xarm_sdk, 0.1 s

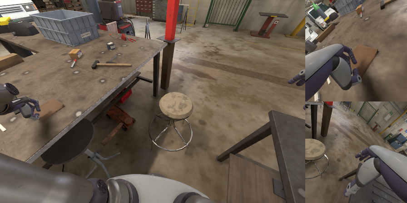R 353 -402 279, 0 0 -100, 93 -37 0, 106, tips 16 -12 136, 28 115 137, 5 116 138, -18 116 134. L 290 640 38, 4 -6 -100, -73 -69 1, 0, tips 17 -36 113, 24 -66 114, 6 -36 98, -11 -31 88. Camera 48 12 503, 67 10 -74, 15 -99 0
right.set_servo_cartesian([353.1, -402.0, 278.6, -180.0, 0.0, 68.2])
right.set_gripper_position(850)
right.move_thumb(16.4, -12.1, 135.7)
right.move_index(28.4, 114.7, 137.3)
right.move_middle(5.5, 115.7, 137.9)
right.move_ring(-17.6, 115.8, 133.9)
left.set_servo_cartesian([290.1, 640.4, 37.7, 179.7, -4.1, -46.5])
left.set_gripper_position(0)
left.move_thumb(17.3, -35.8, 113.1)
left.move_index(24.5, -66.5, 113.8)
left.move_middle(5.5, -36.2, 98.2)
left.move_ring(-10.9, -30.6, 88.3)

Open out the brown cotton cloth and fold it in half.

right.set_servo_cartesian([353.1, -402.2, 278.5, -180.0, 0.0, 68.2])
left.set_servo_cartesian([290.9, 640.7, 38.1, 179.9, -3.9, -46.6])
left.move_thumb(17.3, -35.7, 113.2)
left.move_index(24.4, -66.6, 113.9)
left.move_middle(5.5, -36.3, 98.4)
left.move_ring(-10.9, -30.5, 88.4)
